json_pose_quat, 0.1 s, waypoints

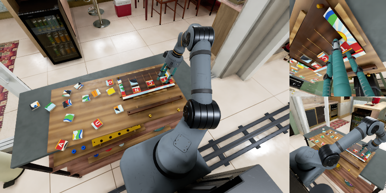R 554 -235 48, 3 33 -94, -7 -94 -33, 58. Base. Camera 6 139 766, 52 -22 -82, -39 -92 0
{"arm": {"position": [0.554, -0.235, 0.048], "rotation": [0.167, -0.985, 0.036, -0.010], "gripper": 0.058}, "base": [0.000, 0.000, 0.000]}

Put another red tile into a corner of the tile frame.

{"arm": {"position": [0.554, -0.232, 0.047], "rotation": [0.139, -0.990, 0.035, -0.007], "gripper": 0.066}}
